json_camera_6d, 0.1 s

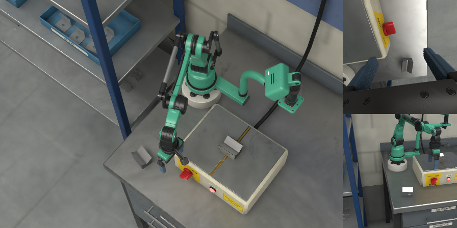R 0 140 1771, 5 46 89, -62 71 -33, 76. Camera 1828, -6 -46 -89
{"arm": {"position": [0.000, 0.140, 1.771], "rotation": [0.779, 0.536, -0.325, -0.625, 0.709, -0.328], "gripper": 0.076}}

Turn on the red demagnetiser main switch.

{"done": true}
